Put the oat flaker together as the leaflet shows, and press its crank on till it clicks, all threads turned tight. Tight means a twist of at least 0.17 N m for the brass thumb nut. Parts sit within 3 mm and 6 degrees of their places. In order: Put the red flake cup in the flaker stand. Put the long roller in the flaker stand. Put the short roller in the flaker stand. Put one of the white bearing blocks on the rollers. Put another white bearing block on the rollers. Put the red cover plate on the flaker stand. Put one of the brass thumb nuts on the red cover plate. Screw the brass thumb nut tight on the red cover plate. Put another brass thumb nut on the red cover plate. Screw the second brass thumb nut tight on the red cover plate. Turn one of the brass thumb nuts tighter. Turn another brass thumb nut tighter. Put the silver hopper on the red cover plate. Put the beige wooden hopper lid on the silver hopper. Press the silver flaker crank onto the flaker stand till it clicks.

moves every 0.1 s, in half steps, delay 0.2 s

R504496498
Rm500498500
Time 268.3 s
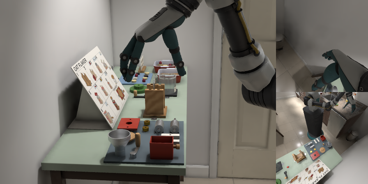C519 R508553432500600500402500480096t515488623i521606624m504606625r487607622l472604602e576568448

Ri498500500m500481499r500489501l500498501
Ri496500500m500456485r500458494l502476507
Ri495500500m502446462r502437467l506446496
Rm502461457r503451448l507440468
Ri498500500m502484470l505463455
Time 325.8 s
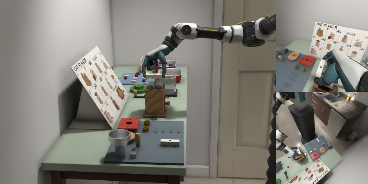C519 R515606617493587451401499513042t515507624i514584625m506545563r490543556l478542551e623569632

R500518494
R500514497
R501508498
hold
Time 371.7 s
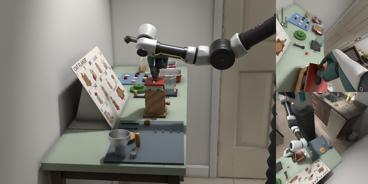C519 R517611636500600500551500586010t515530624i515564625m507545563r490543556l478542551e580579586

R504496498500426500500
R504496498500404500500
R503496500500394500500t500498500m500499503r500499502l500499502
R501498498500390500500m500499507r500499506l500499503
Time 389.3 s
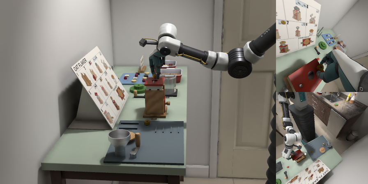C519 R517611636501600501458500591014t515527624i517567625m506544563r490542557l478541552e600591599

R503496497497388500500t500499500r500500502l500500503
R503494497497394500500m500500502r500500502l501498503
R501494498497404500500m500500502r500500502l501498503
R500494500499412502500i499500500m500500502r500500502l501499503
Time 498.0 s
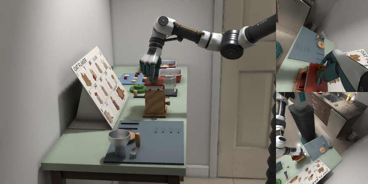C519 R514611617500600500449500414010t515529624i515564625m506543572r490540564l479539558e598576614

R504494498502542501500t501510498m500500497r500500497l500500498
R504496498500542500500t502510497i502490497m500500497r500500497l500500498
R501496498500542500500t502508498i501492498m500500497l500500498
R501496498499542502500t503506498i501493498m500500497r500501497l500501498
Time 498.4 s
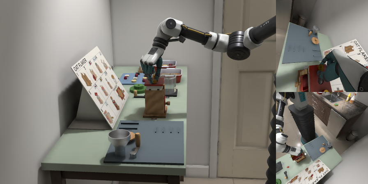C519 R514611617500600500427501432008t513530624i515564625m506543568r490540560l479539555e606578619

R501496498502534501500t504508498i501492498m500500497l500501498
Rt505509498i501491498
R501496498500506500500t505510498i501490497m500501498r500501499l500501499
Rl500501499
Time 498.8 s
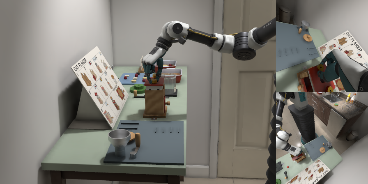C519 R514611617500600501414500449009t513530624i516564625m506543565r490541558l479540552e611579621

Rm500501499
R504496498500502500500t506513496i501488496r499501499
R504496498500512500500t506521493i502481493
R503496500502524501500t507523492i503479492r500501499
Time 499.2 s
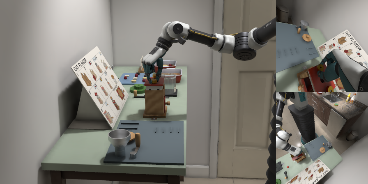C519 R514611617500600500413500450009t513530624i516563625m506545563r490542557l478541551e612579621

R501496498502530501500i503478492
R503496500500530500500
R503496500500520500500t509522492
hold
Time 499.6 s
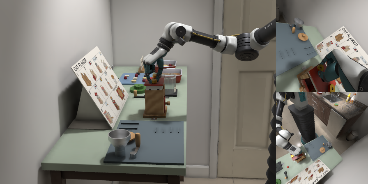C519 R514611616500600500407500463008t511530624i515563625m506545563r490542556l478541551e614580621

hold
hold
hold
Rt504510497i502489497
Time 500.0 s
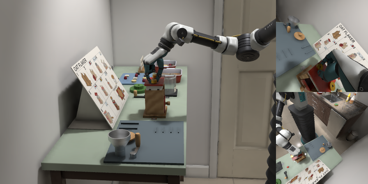C519 R514611618500600500405500469007t514532623i515563625m506544563r490542556l478541551e615581621

Rt501500500i500499500
Rt500498500i500502500
Rt501496500i500504500
Rt501497500
hold
Rt500499500r500500501
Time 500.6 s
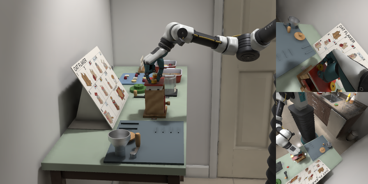C519 R514611617500600500405500469012t513529623i515566625m506544563r490542556l478541551e615581621

Rt501498500i500501500m500499505r500498503l500499504
Rt501498501m500498507r500498506l500499503
Rt501498501i500501500m500499507r500499504l501498506
R500496497500482500500m500500506
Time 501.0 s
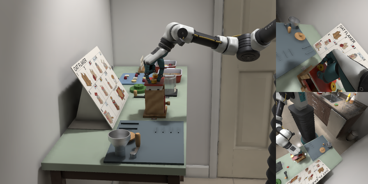C519 R515611617500600500405500469014t514527623i515568625m506544564r490542557l478541552e615581621

R500496497501446498500m500501504r500500502l501499504
R501496498501418498500m500500502l500500502
R501498498500404500500m500501502r500500502
R500498497499402502500t500506500i500495500r500500503l500500501
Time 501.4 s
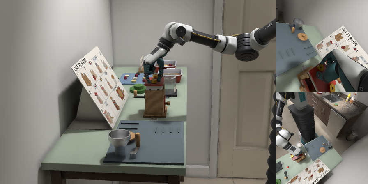C519 R515611617500600501410501455016t515525624i515569625m507543573r490541562l479539558e612580621

R500496497499406502500
R501494496500410500500t500505500i500495500
R504494495500428500500t500505500i500499500
R505494494500458500500t501503499i501495499m500500499
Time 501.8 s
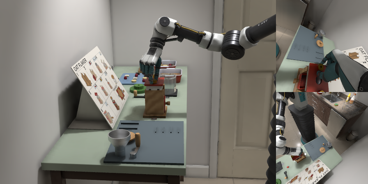C519 R514612617500600500455500411011t515529625i515566626m507544574r490540565l479539560e596575613

Rt501507498i501492498m500500497r500500497l500500498
Rt501508497i501492497l501500497
R506496500503508500500t500505499i500496499m500500497r500500497
R504496498503524500500t500505499m500500497r500500497l501500497
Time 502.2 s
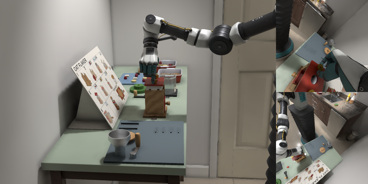C519 R514611616500600499487499401010t515529625i515564625m507544573r490540565l479539559e584569606

R504496498500536500500m500500497
R504496498500542500500t501505499m500500497l500501498
R504496498500542500500t503506499i501495499r499501499
R504496498500544500500t504506498m500500498r499501499l500501499
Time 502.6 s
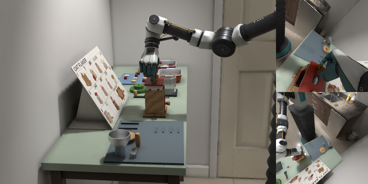C519 R514611617500600500471500404010t513529624i515564625m507544569r491540561l479539555e591573610

R504496498500544500500t504507498i501493498m500500498r500501498l500501499
R505496497500542500500t505509498i501492498m500500497r500501498l500501498
R504496495500534500500t505509498i501491498r500501498
R504496495499520502500t506510497i501491497m500501498r500501498l500501498
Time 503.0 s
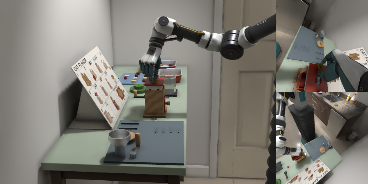C519 R514611617500600500444501417009t512530624i515564625m507544566r490541559l479541554e601577616

Rt506511497i501490497r500501498
Rt507512497m500501499
Rt507511497l500500499
R504494495500502500500t508514497i502489497
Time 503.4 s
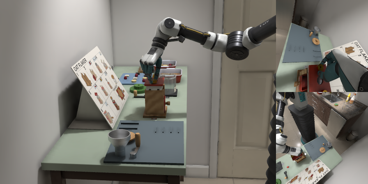C519 R514611617500600500435500424010t512530624i515563625m507545563r490543556l478542551e604577617

R504494495500510500500t508521493i503482493
R504496495500522500500t509524492i504479492
R504496495502528501500t509525491
R505494497502530501500i503479492
R504496495500520500500
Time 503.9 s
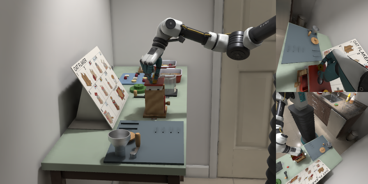C519 R514611617500600500430500429009t512530624i516562625m507545563r490543556l478542551e606578618

R504496495500510500500t510524492
hold
hold
R503496497500512500500
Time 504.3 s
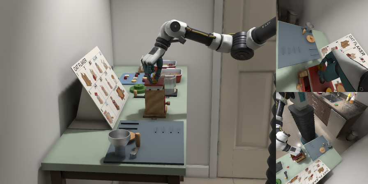C519 R514611617500600500421500439008t512531624i516562625m507545563r490543556l478542551e609579620

R503496497500524500500t511525491
R503496497500530500500
R501496498500530500500
R501496498500520500500
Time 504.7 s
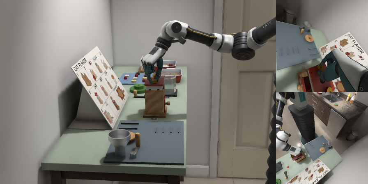C519 R514611617500600500416500445008t512531624i516562625m507545563r490543556l478542551e611579621

hold
Rt513524491
hold
hold
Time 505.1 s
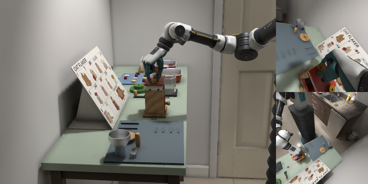C519 R514611616500600500410500457008t512531624i517563625m507545563r490543556l478542551e613580621

R501496498500514500500
R501496498500526500500
R503496497502532501500
R503496497502530501500t514525491
R501496498500520500500
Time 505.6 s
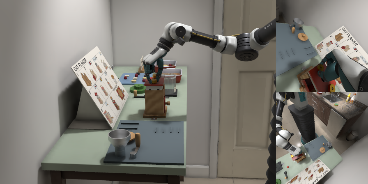C519 R514611617500600500407500464009t512531624i517563625m507545563r490543556l478542551e614580621

Rt516525491
R501496498501504498500
hold
hold
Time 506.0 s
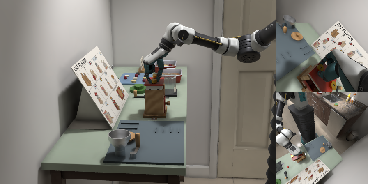C519 R514611617500600500403500476008t513531624i516563625m507545563r490543556l478542551e615582620

hold
Rt505512496i501489497
Rt501500500i500499500
Rt500498500i500502500
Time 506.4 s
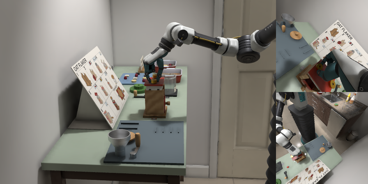C519 R514611618500600501403501477007t516532624i516562625m507545563r490543556l478542551e615582620

Rt502496500i501504500
Rt502494500i500507500m500500502r500499502l500499501
Rt501494500i500507500m500498506r500499504l501497503
Rt500496500i500503500m499498507l501498505
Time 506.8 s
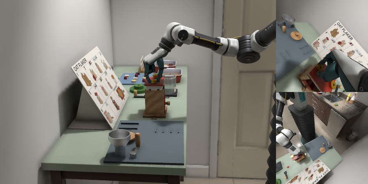C519 R514611617500600501403500477013t515527625i515565625m507545563r490543556l478542551e615582620

Rt500499500m499499507r500499506
Rt500501500i500499500m500500505l500500502
Rm500500502r500499505l500500502
Rm500500502r500500502
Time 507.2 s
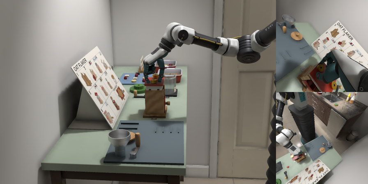C519 R514611617500600500403500477020t516523624i516571625m506543572r490541562l479539556e615582620

Rt499500500r500500502l500500502
hold
R503494497500502500500l501500502
R501488498500508500500
R501478498500516500500
R501472498500522500500
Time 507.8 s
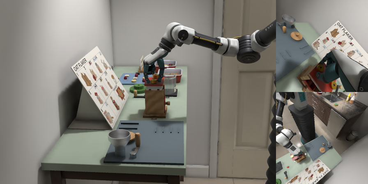C519 R514611617500600500403500478019t515523624i516571625m506543574r490540566l479539559e615582620

R503468497500526500500
R503462497500532500500
R500458494502532501500t500493500i499506500
R494466476505516507500t500481500i499518500
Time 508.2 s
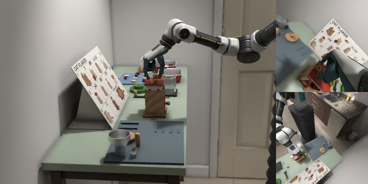C519 R515606617500600500400500493019t515523624i516571625m506543574r490540566l479539559e614583620

R489482455508496509500t500471500i499528500
R485496439511478512500t500477500i500523500
R483504435512470513500t500487499
R481508433514464515500
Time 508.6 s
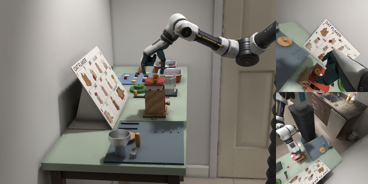C519 R513601613497600502400497502046t515505625i514589626m506543574r490540566l479539559e612586616

R483510435512464513500
R483510435512464513500
R483510435512464513500
R483510435514462515500
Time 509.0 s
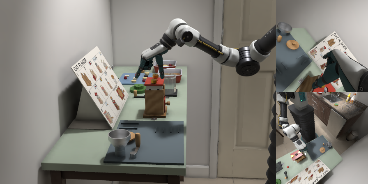C519 R509603599485598510403488477064t515492624i515599626m506543574r490540566l479539559e610594603

R483508435514462515500
R484508436512464513500
R484508436512464513500
R484510436511464515500
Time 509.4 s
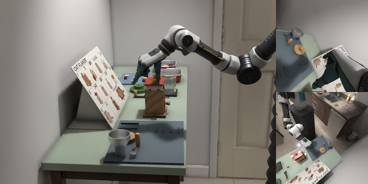C519 R505605588475596513412483455064t515492624i515599626m506543574r490540566l479539559e608598596

R483510435511464515500
R483510437512464513500
R483508437512464513500
R483510437512464513500
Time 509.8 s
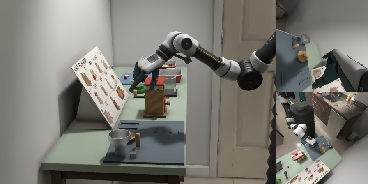C519 R501608576463592513428480434064t515492624i515599626m506543574r490540566l479539559e606601587

R484510436512464513500
R484510436514462515500
R483508437511462515500
R485510439511464515500
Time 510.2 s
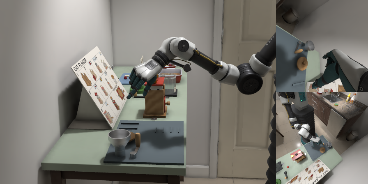C519 R496610564452587510448481417064t515492624i515599626m506543574r490540566l479539559e603602578

R483508437512464513500
R485510439512464513500
R483508437514462515500
R485510439514464515500
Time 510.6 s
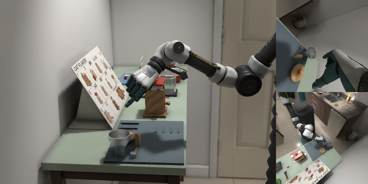C519 R492612552442581504472485405064t515492624i515599626m506543574r490540566l479539559e599601570

R483508437512464513500
R483508440512464513500
R483508443511466512500
R487506454509472511500
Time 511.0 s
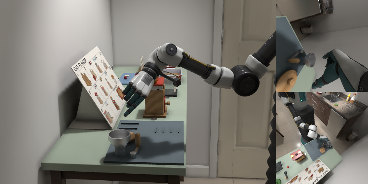C519 R488615539434575496498492400064t515492624i515599626m506543574r490540566l479539559e594598563

R491504465506480508500
R497500479503488505500
hold
hold
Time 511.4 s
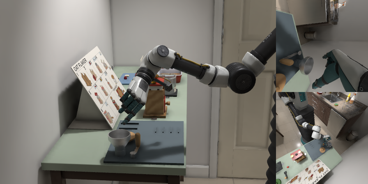C519 R485616530431571487518499402064t515492624i515599626m506543574r490540566l479539559e589594558

hold
R496520499
R489544498
R486562495
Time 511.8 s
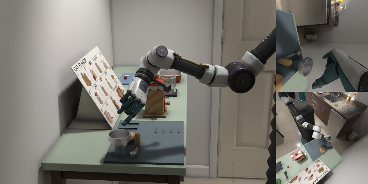C519 R485617529430570486520500402064t515492624i515599626m506543574r490540566l479539559e588594557

R487558497502500501500
R494550498
R501536498
R504518498
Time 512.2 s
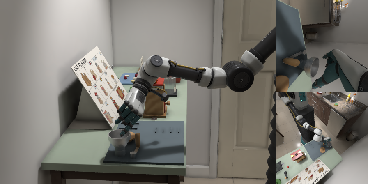C519 R481629529430570486520500402064t515492624i515599626m506543574r490540566l479539559e587592557

R504506498
hold
Rt500505500i500498500
Ri500498500
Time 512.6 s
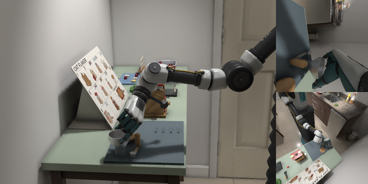C519 R481633529430570486520500402064t515492624i515599626m506543574r490540566l479539559e587592557

Rt500504500i500499499
Rt500504500i500507498
Rt500504500
Rt500504500
